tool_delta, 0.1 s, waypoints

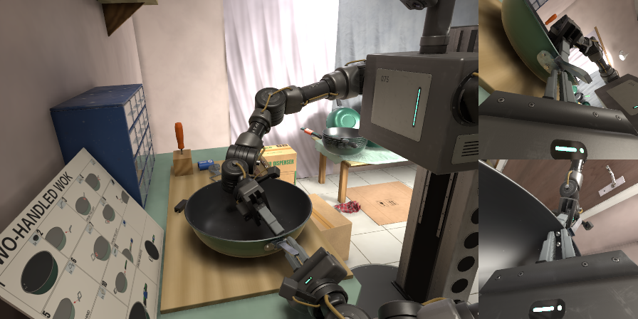R 68 386 540, 46 28 -84, -22 -88 -42, 12. L 87 399 510, -29 -8 95, 71 -69 16, 7. Base. Camera 475, -2 36 93, 100 5 0

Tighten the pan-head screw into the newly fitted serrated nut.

R500500504500501466500 L499500501500500501493 B500500500
